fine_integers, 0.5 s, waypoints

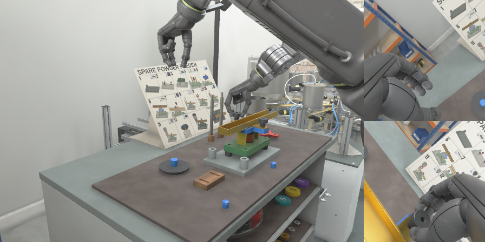R 518 -122 142, 5 2 -100, 95 29 6, 19, tips 12 23 104, 20 54 105, 5 56 105, -8 36 47, -18 35 43. L 534 138 321, 0 0 -100, -100 0 0, 25, tips 13 -21 105, 20 -58 105, 5 -58 105, -8 -34 56, -18 -33 50. Base. Camera 29 688 397, 64 -71 -29, -75 -67 0
51775,-12181,14194,18480,24991,745,1921,1192,2298,10376,2024,5395,10464,466,5564,10508,-836,3577,4679,-1804,3484,4260,53372,13800,32060,22206,-22186,-48,2475,1294,-2059,10460,1965,-5790,10489,538,-5799,10527,-799,-3402,5592,-1769,-3313,5043,0,0,0

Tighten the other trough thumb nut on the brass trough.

51731,-12064,14232,23389,20221,646,400,1664,4925,9370,1789,4203,10075,502,4262,9904,-851,3559,4686,-1748,3407,4322,53390,13852,32046,22206,-22186,-45,2508,1306,-1966,10448,2022,-5757,10539,535,-5770,10532,-800,-3403,5601,-1757,-3313,5050,2,-4,0
